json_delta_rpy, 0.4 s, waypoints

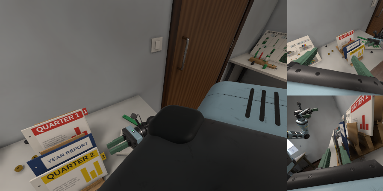R 383 -215 124, 34 94 0, 89 -32 -32, 30. L 445 185 383, 60 -64 -48, -80 -52 -29, 110. Base. Head -53 38. Camera 108 -69 619, 48 -62 -62, -79 -61 0

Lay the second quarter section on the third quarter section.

{"right": {"position": {"x": 18.4, "y": 54.4, "z": -1.1}}, "left": {"position": {"x": -0.1, "y": 0.2, "z": 0.2}}}
